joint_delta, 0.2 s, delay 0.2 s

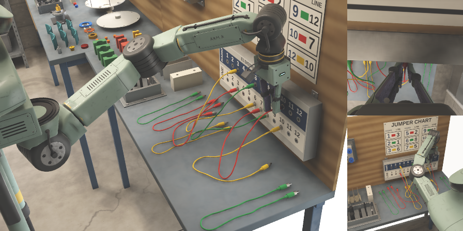R joints -13 112 80 62 -101 -104 -50, 809 -215 192, 10 0 -99, -5 -100 0, 11. Torso joints 606. Base. Camera 177 -955 829, 34 75 -56, 88 -46 -9

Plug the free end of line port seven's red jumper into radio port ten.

R500500499499499498497515
